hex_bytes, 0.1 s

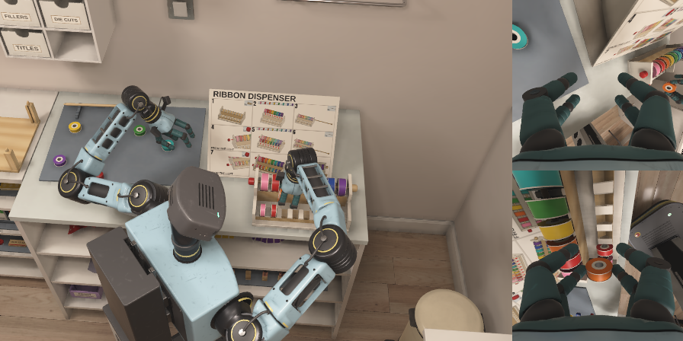R 129 1406 1063, -11 97 21, -14 20 -97, 50, tips 19 -33 131, 19 33 131, -19 29 133, -19 -24 132. L -208 1378 1252, 54 84 2, 80 -51 -30, 54, tips 19 35 131, 19 -35 131, -19 -35 131, -19 35 131. Base. Camera 1544, 2 77 64, 100 -2 0

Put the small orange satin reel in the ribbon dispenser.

81E82588880982D7E78C78008008008008008008008008008008008008426DC7B186484580083A800800800800800800800800800800800800800800800
